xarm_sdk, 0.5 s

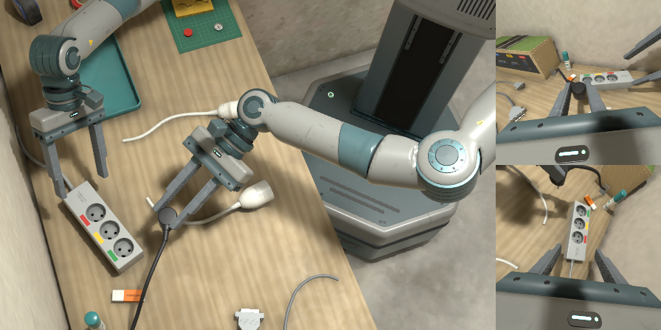R 683 -510 87, 48 33 -81, 85 -40 34, 84. L 680 -322 116, 82 -32 -47, -37 -93 0, 35. Camera 1057 -44 1396, -38 -13 -91, -42 91 4
right.set_servo_cartesian([683.0, -510.2, 86.6, 157.4, -28.1, 75.9])
right.set_gripper_position(559)
left.set_servo_cartesian([680.2, -321.9, 116.0, 179.4, -61.7, -20.9])
left.set_gripper_position(235)

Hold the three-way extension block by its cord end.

right.set_servo_cartesian([697.6, -502.9, 42.2, 157.4, -28.1, 75.9])
right.set_gripper_position(533)
left.set_servo_cartesian([723.2, -339.3, 108.4, 180.6, -61.5, -21.9])
left.set_gripper_position(169)
